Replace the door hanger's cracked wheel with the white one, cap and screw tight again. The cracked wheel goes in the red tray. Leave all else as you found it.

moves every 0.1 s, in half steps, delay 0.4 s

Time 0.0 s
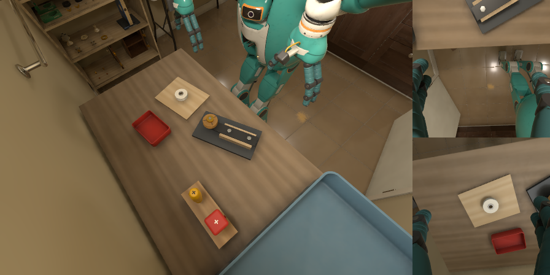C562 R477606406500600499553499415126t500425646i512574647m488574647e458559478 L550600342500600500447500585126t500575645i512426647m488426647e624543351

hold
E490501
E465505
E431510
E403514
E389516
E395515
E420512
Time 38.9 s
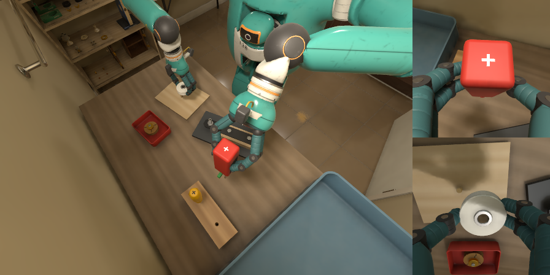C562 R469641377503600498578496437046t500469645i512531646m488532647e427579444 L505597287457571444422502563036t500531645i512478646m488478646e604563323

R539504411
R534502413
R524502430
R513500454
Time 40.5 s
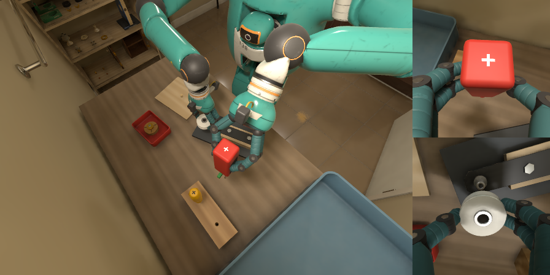C562 R490643341502600498578497438046t500469645i512531646m488532647e451583407 L505597287457571444422502563036t500531645i512478646m488478646e604563323

R501520502
R500522500
R500526500
R500524500
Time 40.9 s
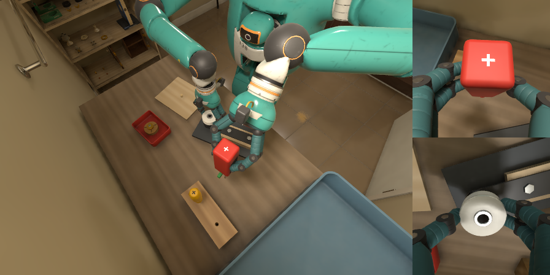C562 R494646346502600497578497437045t500469645i512531646m488532647e449584408 L505597287457571444422502563036t500531645i512478646m488478646e604563323

hold
R500504500
hold
hold
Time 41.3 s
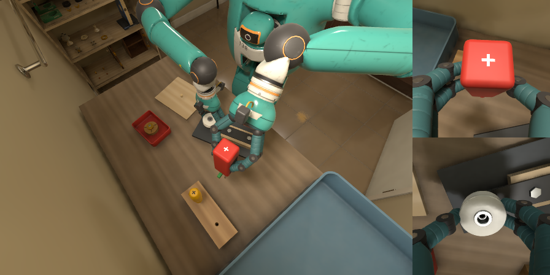C562 R494651346502600498578497438045t500469645i512531646m488532647e449586408 L505597287457571444422502563036t500531645i512478646m488478646e604564323

Rt500515496
Rt500507500i500495500m500493500
Rt500489505i500508503m500506503
Rt500469504i500527503m500526503
Rt500461500i500537501m500537501
Rt500471496i500533497m500533497
Rt500484496m500519496
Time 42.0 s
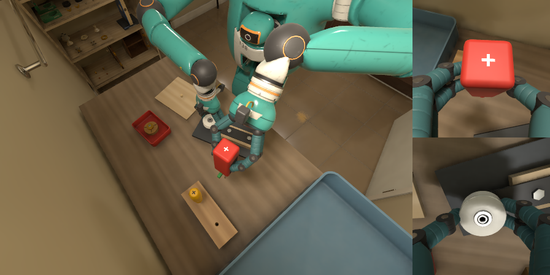C562 R494652346502600498578497438046t500468645i512531646m488532647e449587408 L505597287457571444422502563036t500531645i512478646m488478646e604563323

hold
Rt500496499
R500498500t500503499i500497499m500497499
R500484500t500512500i500488500m500489500
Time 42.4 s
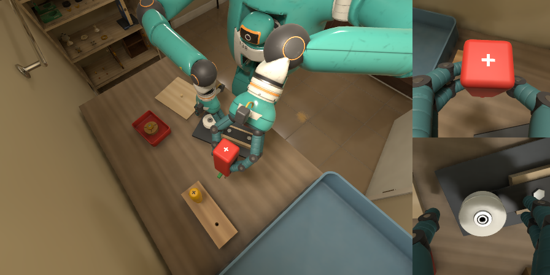C562 R494652346502600498578497438117t500432648i512566649m488566649e449587408 L505597287457571444422502563036t500531645i512478646m488478646e604564323

R497466500i500488500m500489500
R483448502500502500500t500510500i500489500m500489500
R464442502500504500500t500507499i500489499m500489499
R436464502500504500500t500505499i500489499m500489499
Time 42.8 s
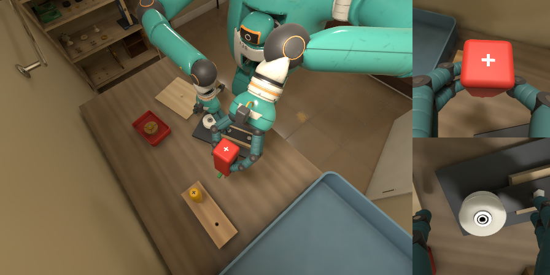C562 R494652346502600498578497438126t500426646i512572647m488572647e449587408 L505597287457571444422502563036t500531645i512478646m488478646e604563323

R412492502502504499500t500505499i500488500m500489500
R402506502502504499500t500507500i500487495m500487496e470498533
R402508502501504502500t500508500i500487491m500487492e474496531
R403508501t500509500i500486485m500486485e478500527
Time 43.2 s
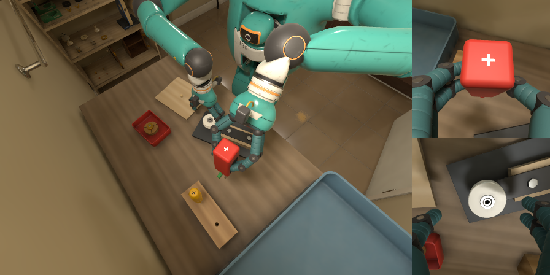C562 R490642346502600497577497436100t500440646i512557647m488557647e447582410 L505597287457571444422502563036t500531645i512478646m488478646e604563323

R403512501500504500500t500509497i500489489m500488488e481506524 L501498502
R403514501t500509494i500495494m500491493e485506523
R405518503500504503500t500509490i500497498m500497498 Lt500475493i500522492m500521492
R406520501500504503500t500513486i500497499m500498499
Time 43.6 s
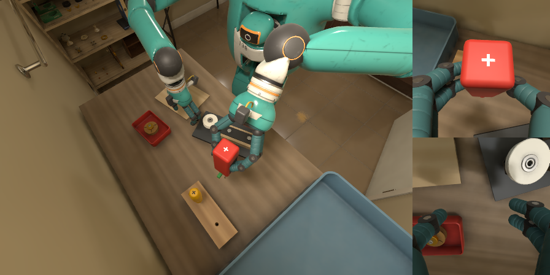C562 R469641346502600498575497434075t500448646i512540642m488541643e441581417 L505597287457571444422502563036t500531645i512478646m488478646e604564323

R415522502t500511490
R435516501500502500500t500505499m500498500
R456510501t500499505i500496499m500495499
R479506500t500497501i500500501m500499500
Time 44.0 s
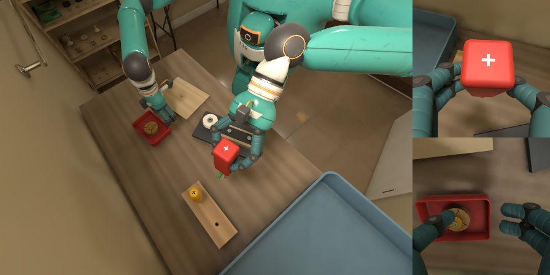C562 R447645346502600498573497432052t500460640i512529631m488528631e438583422 L505597287457571444422502563036t500531645i512478646m488478646e604563323

Rt500501496i500501500m500501500
Rt500503496
hold
R498502501t500503499i500499500m500499500
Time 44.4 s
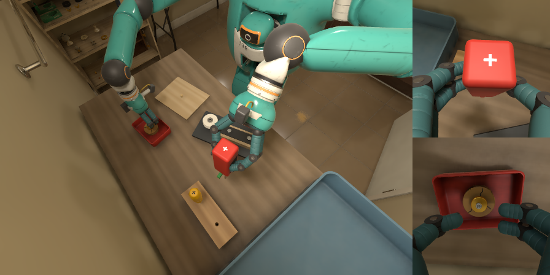C562 R433649347502600499572497431040t500469633i512526630m488526630e437585422 L505597287457571444422502563036t500532646i512479646m488479646e604563323

R498514501t500501499i500500501m500500501
R500526500
R500536500m500501500
R499540498
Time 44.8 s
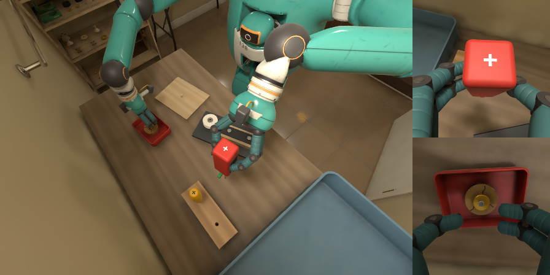C562 R432649346502600499572498431039t500470630i512527630m488527630e438586422 L505597287457571444422502563036t500532646i512479646m488479646e604563323

R500538500i500500499
R500528500
R500522500
R500518500
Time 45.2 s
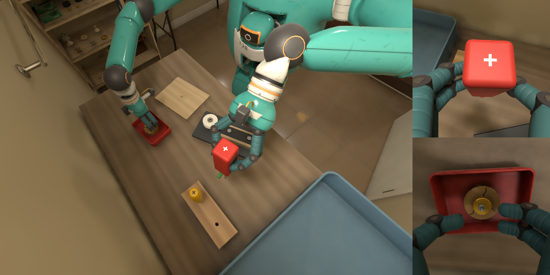C562 R432654346502600499572498431038t500472629i512527631m488527631e438588422 L505597287457571444422502563036t500532646i512479646m488479646e604563323

R500510500
hold
hold
R500502500t500504500i500496500m500496500
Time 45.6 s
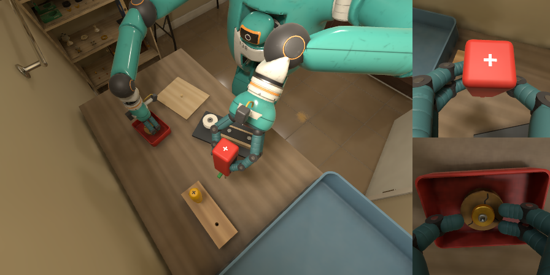C562 R431661346502600499572498431038t500471629i512527630m488527631e439592421 L505597287457571444422502563036t500532646i512479646m488479646e604563323

R500504500t500505500m500495500
Ri500495500m500495500
Ri500495500m500495500
Rt500502500i500496500m500495500
Rt500502501i500496501m500495501
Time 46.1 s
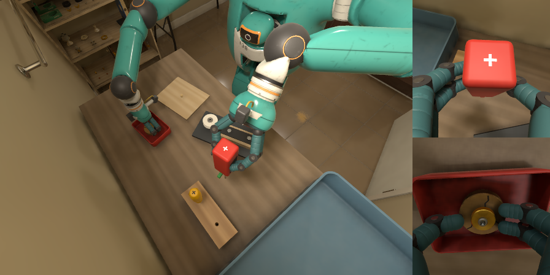C562 R431663346502600498572498431037t500472629i512526630m488527631e439593421 L505597287457571444422502563036t500532646i512479646m488479646e604563323

Rt500503501i500496501m500496501
Rt500503500i500495500m500495500
Rt500504500i500495500m500499500 Lt500473491i500520492m500520492
Rt500500499i500499500
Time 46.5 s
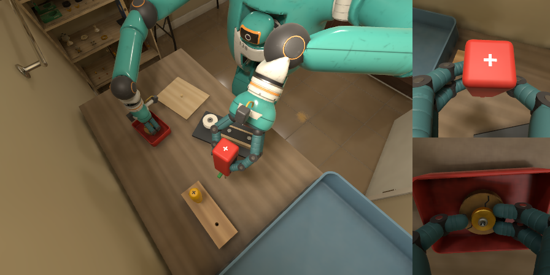C562 R431663346502600498572498431027t500477629i512521630m488520630e439593421 L505597287457571444422502563036t500532646i512479646m488479646e604563323

Rt500502499i500499499m500498499
Rt500503498i500498498m500497498
Rt500503499
Rt500504499i500497499m500496499
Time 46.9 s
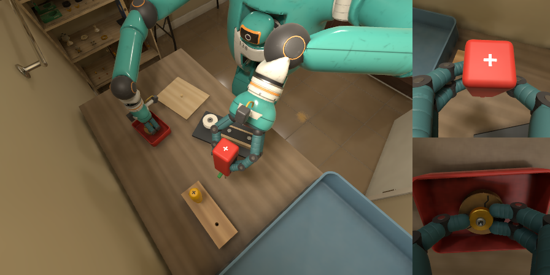C562 R431663346502600498572498431021t500479629i512517631m488516631e439593421 L505597287457571444422502563036t500532646i512479646m488479646e604564323

hold
R500500500
R500488500
R500470500e494476502
R500440500e493462504
R504422502500498500500
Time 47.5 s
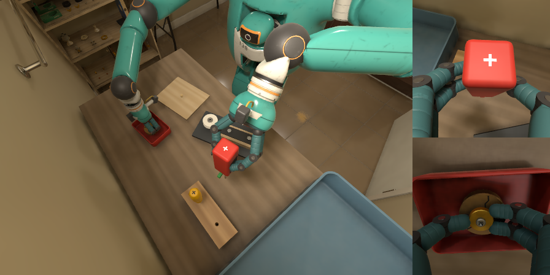C562 R431663346502600498572498431020t500479629i512517630m488516630e439593421 L505597287457571444422502563036t500532646i512479646m488479646e604563323

R531420500500496500500
R561436500500496500500
R587462500500496500500
R602488499
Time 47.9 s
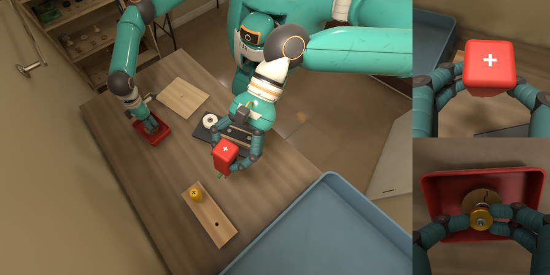C562 R431656346502600498572498431020t500479629i512517630m488516631e438589421 L505597287457571444422502563036t500532646i512479646m488479646e604564323

R608502500503496500500e514496480
R607502495e519494473
R607504493500496500500e524500469
R608506494e528506465
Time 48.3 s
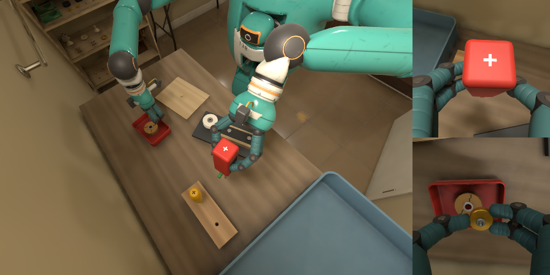C562 R443642346501600498574497433020t500479629i512517630m488516631e437582422 L505597287457571444422502563036t500532646i512479646m488479646e604563323

R606504491499496498500e534504463
R599508489e537504460
R577506492502498499500
R550506494502498499500
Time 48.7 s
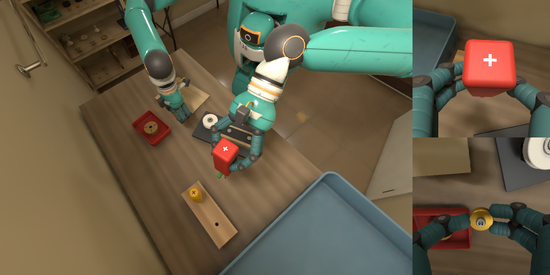C562 R468643345501600499576498435020t500479629i512517630m488516631e441582417 L505597287457571444422502563036t500532646i512479646m488479646e604564323

R526502496
hold
R500498500
hold
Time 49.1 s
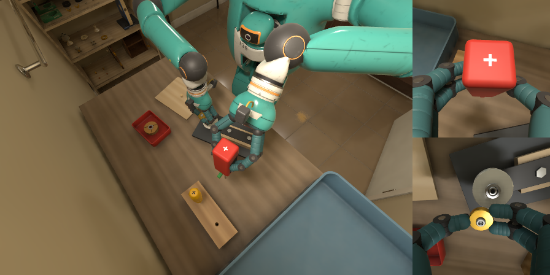C562 R489644344501600499578498437020t500479629i512517630m488516631e449583409 L505597287457571444422502563036t500532646i512479646m488479646e604564323

hold
R505510506
R512518511
R512522511
R508520509
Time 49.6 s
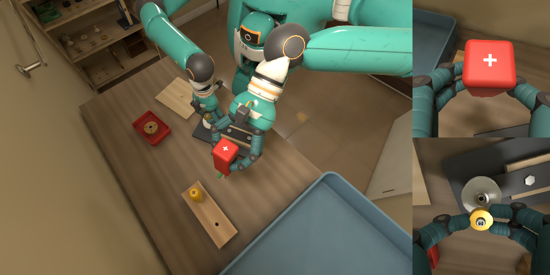C562 R492644343502600499578498437020t500479629i512517630m488516631e450583407 L505597287457571444422502563036t500532646i512479646m488479646e604563323

R504518505
R500512500
R500510500
R500510500
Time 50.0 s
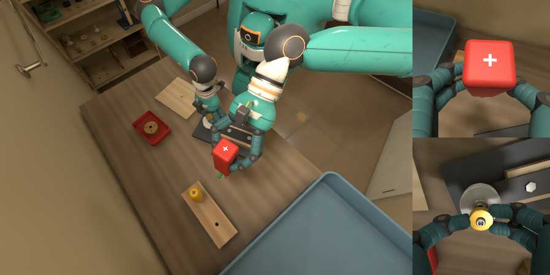C562 R494647345502600499578498437020t500479629i512517630m488516631e450585407 L505597287457571444422502563036t500532646i512479646m488479646e604564323

hold
hold
hold
R501500502t500502499i500498499m500498499
